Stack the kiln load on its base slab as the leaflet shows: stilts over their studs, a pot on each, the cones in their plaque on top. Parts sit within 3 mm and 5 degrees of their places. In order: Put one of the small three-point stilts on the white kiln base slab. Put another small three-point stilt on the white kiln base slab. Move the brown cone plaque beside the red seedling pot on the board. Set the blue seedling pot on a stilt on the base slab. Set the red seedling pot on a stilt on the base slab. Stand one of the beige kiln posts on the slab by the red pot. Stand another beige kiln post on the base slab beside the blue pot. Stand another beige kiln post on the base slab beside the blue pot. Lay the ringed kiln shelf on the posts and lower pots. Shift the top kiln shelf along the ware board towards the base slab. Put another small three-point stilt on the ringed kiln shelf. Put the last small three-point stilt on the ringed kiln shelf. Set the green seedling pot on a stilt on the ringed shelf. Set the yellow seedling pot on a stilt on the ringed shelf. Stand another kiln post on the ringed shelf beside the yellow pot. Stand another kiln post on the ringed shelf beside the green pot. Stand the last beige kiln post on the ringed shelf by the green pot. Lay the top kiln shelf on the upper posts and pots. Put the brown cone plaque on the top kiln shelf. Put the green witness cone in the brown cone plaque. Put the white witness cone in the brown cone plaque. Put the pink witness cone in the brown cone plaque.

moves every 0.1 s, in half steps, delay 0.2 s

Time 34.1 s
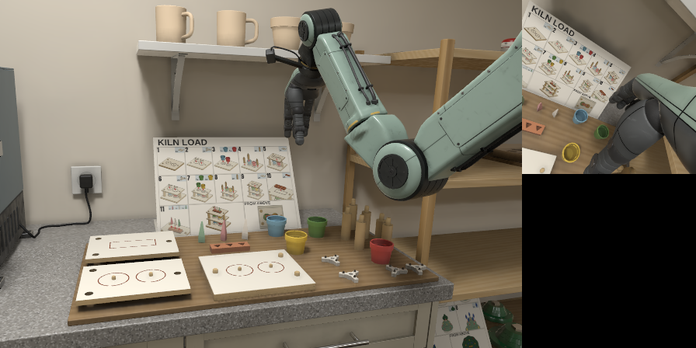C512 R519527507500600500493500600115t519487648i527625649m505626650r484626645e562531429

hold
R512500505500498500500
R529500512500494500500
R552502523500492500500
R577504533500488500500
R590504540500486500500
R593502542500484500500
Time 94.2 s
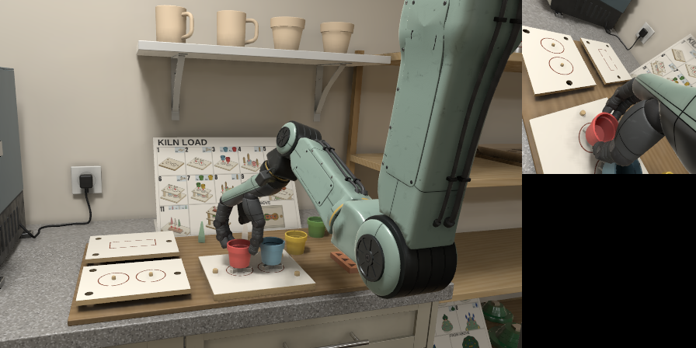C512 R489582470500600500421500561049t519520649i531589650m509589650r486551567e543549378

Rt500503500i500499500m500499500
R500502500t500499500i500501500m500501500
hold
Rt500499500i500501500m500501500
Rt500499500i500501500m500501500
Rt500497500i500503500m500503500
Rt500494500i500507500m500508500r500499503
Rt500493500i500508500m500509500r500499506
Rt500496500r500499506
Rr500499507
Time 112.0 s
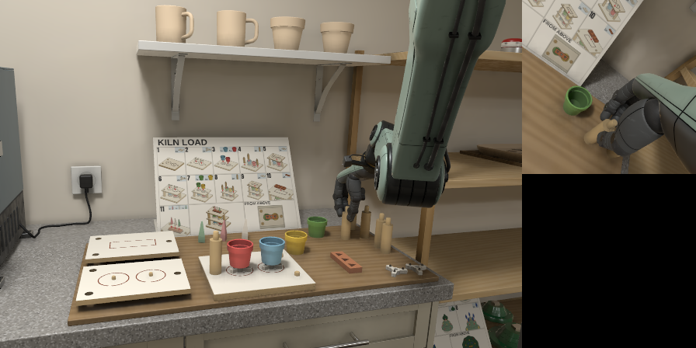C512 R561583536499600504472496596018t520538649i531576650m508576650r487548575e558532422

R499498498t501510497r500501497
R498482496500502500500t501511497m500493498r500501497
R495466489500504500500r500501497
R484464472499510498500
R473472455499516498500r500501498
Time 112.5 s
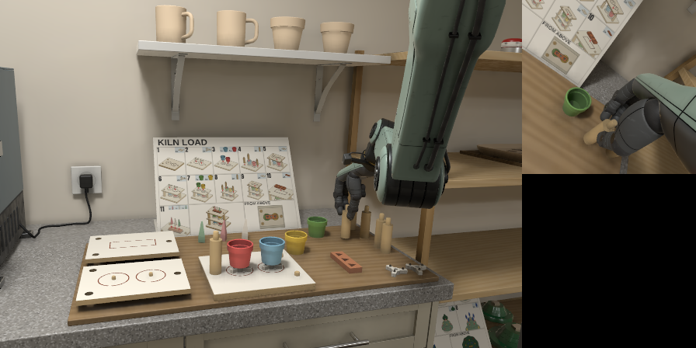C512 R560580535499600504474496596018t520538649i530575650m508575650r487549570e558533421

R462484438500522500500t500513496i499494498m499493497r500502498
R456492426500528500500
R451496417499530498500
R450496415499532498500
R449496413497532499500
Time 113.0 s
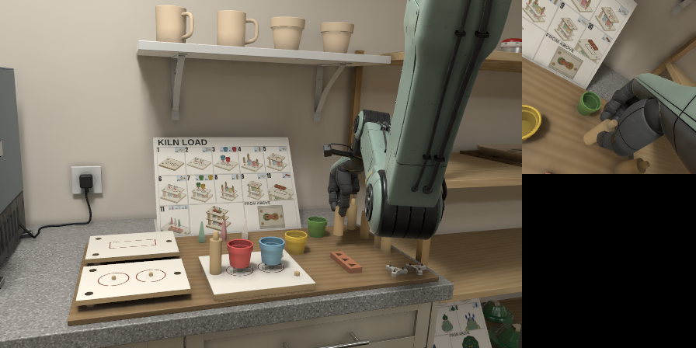C512 R550575517501600504496496600018t520538649i530575650m508575650r487551567e550543402

R448496414498532501500
R449496416500532500500
R449496413499532498500
R449496413499532498500
R449496416499532498500
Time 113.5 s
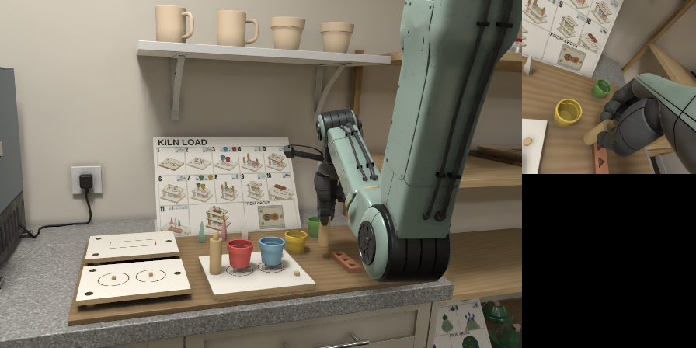C512 R536574494503600505527495596018t520538649i530575650m508575650r487551567e545548381

R449496416500532500500
R450498418500530500500
R458500430497526499500
R467502443497522499500
R477512463498514501500
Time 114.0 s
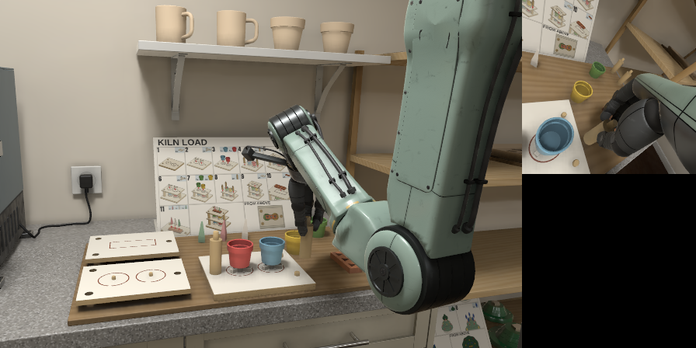C512 R523573471505600505554493584017t520538649i530575650m508575650r487551567e545549370

R487522479498508501500
R495516491
hold
hold
R500506500497500499500
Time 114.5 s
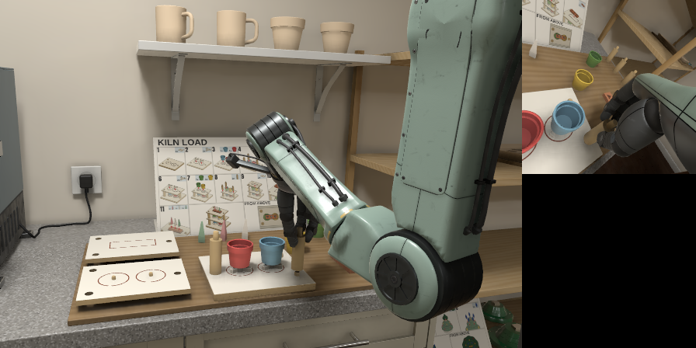C512 R520576466505600505560493580017t520538649i530575650m508575650r487551567e546550368

R500510500496500497500
R500512500497500499500
R500512500
R500512500
R500510500
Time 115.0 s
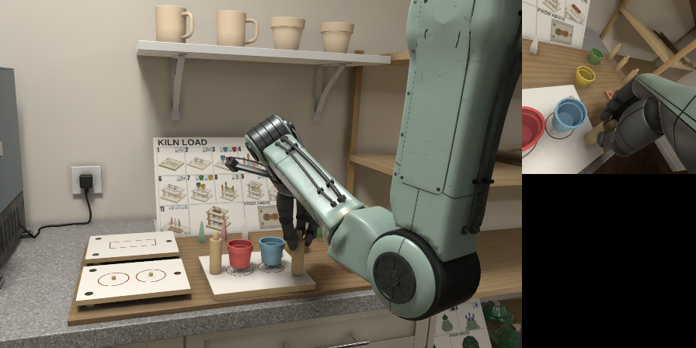C512 R520578466506600503560494580017t520538649i530575650m508575650r487551567e546550368

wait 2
R500502500t500510498i500496499m500495499
Rt500503499i500499499m500498499
Rt500499500i500501500m500501500
hold
Ri500501500m500501500
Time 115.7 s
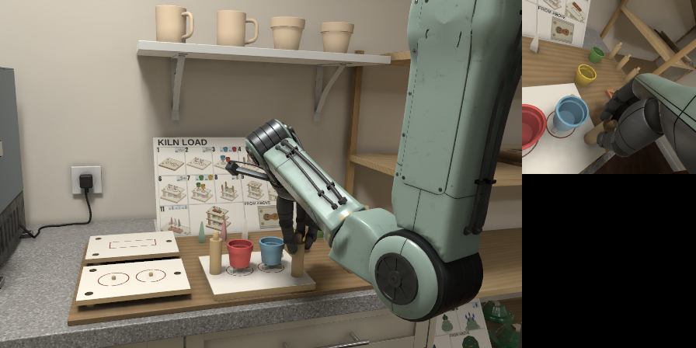C512 R520579466506600503560494580020t520537649i531576649m508576650r487551567e546550368

Rt500499500i500501500m500501500
Rt500497500i500503500m500503500
Rt500493500i500507500m500507500r500499503
Ri500506500m500506500r500498507
Ri500503500r500497508
Rt500499500r500498508
hold
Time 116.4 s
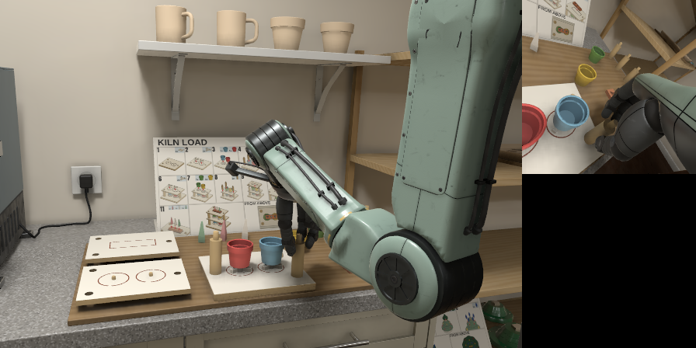C512 R520580466506600503560494580034t520530649i531583650m508583650r487549574e546550368

Rr500500503
Rr500500502
hold
R500496500
R500480500
R504462504
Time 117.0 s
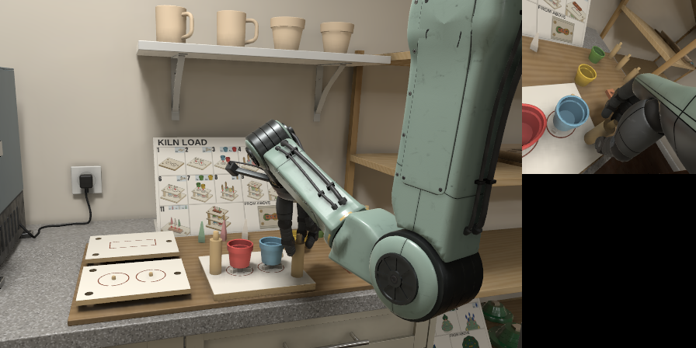C512 R520579466506600503560494580034t520530649i531583649m508583650r487548580e546550368

R517444516500504500500
R531436531500508500500m501499500
R549452547500510500500
R561476559500512500500
R568492564500514500500
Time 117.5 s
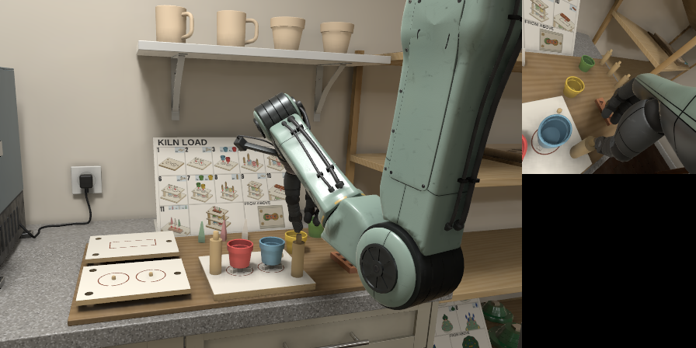C512 R527566472505600503564495577034t520530649i531582649m508583650r487548580e542549376

R573502569500516500500
R574508570500516500500
R574508570502514499500
R575508569502516499500
R574508570503516501500
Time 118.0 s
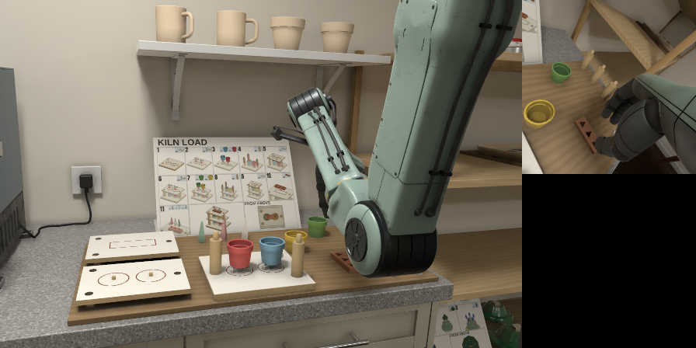C512 R547566491504600501574496567034t520530649i531582649m509582650r487548580e542546391

R574508570503516501500
R576508571502516499500
R575508572502514499500
R571508569502514499500
R564508560502514499500
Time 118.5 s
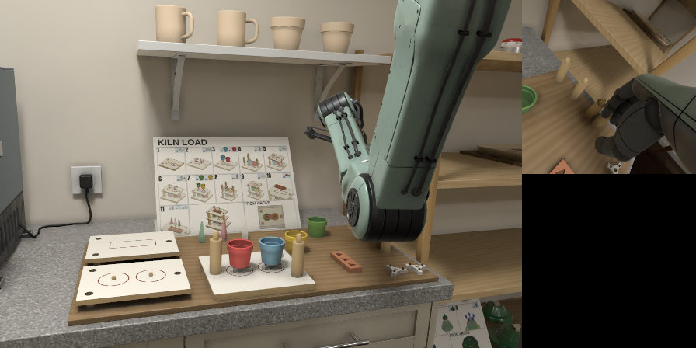C512 R568568511503600500583497555034t520530649i531582649m509582650r487548580e546540409

R551508548502512499500
R531516531
R515524517504504498500
R504518504
R500506500
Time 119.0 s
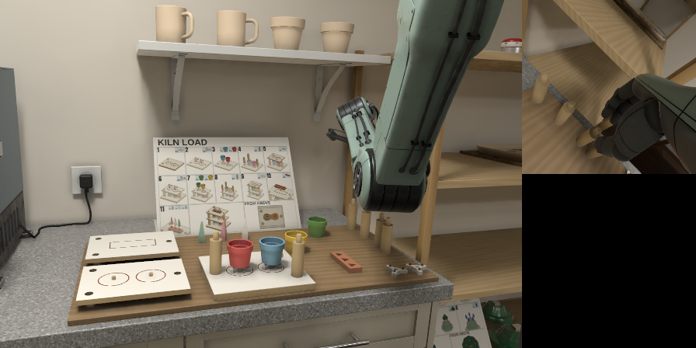C512 R580572522503600500588497547034t520530649i531582649m509582650r487548580e550534420

hold
hold
R500514500501498502500
R500528500
R499536498
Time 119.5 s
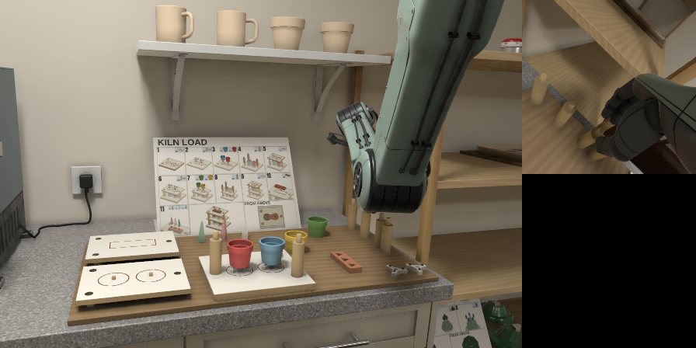C512 R580574522503600501588497548034t520530649i531582649m509582650r487548580e550535419

R497538499
R499532498
R500522500
R500512500
hold
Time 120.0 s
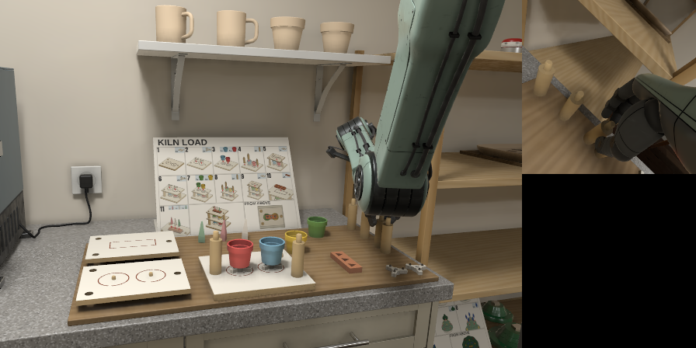C512 R580583522503600501588497548034t520530649i531582649m509582650r487548580e550535418

hold
Rt500502500m500498500
Rt500505500i500497501m500495500
Rt500505500m500495500
Rt500505500i500496500m500495500
Rt500504500i500494500m500495500
Rt500504500i500494500m500495500
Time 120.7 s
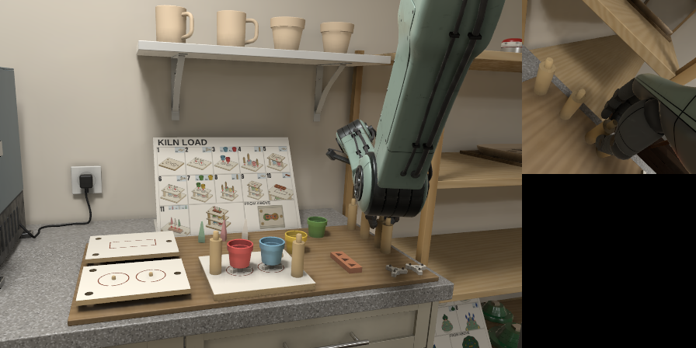C512 R580583522503600501588497548026t520534649i531580650m509578650r487548580e550535418

Rt499500500i500494500m499500500
Ri500493499
Rt500504499i500498499m500497499
Rt501510498i499497499m500494499r500501498
Rt502511497m500495498r500500496
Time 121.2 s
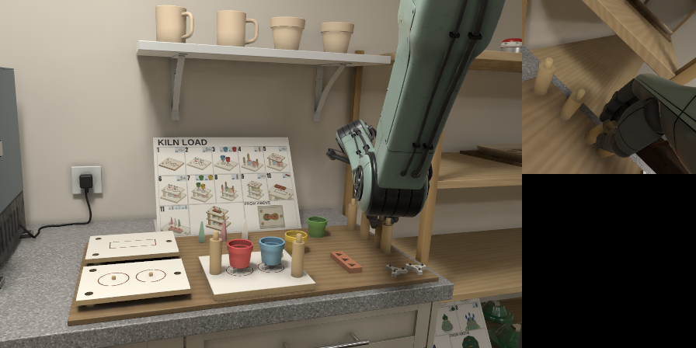C512 R580583522503600501588497548020t519534649i531572650m508576650r487548580e550535418

Ri499496499m500495498
Rt501510498r500500496
Ri499495498r500500497
Rr500500497
R500496500r500501497
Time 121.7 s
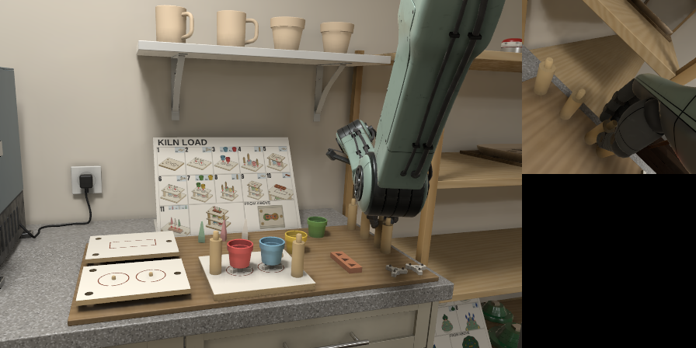C512 R580584522503600501588497548018t520537649i531574650m508574650r487548575e550535418

R500482500
R500462500t501510497r500501497
R497440499
R491426496500494500500m499494498r500501497
R473426487500482500500t501512497i499494499
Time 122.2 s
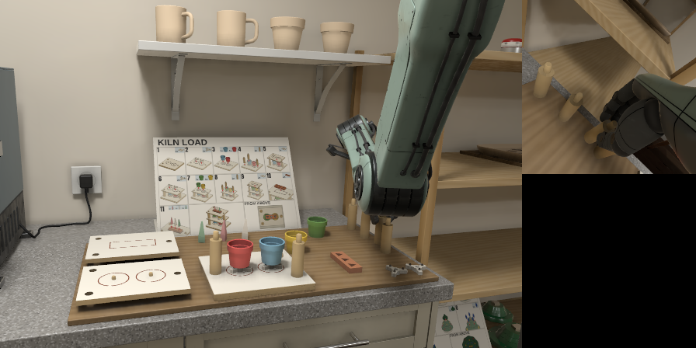C512 R580578522503600502588497548018t520537649i531573650m508574650r487549570e550535418

R455440478498470501500t501513496m500493497r500501498
R440466470498458501500i499493498m500493497r500502499
R428488465498450501500
R419504460498446501500
R414510458498442501500i499494498
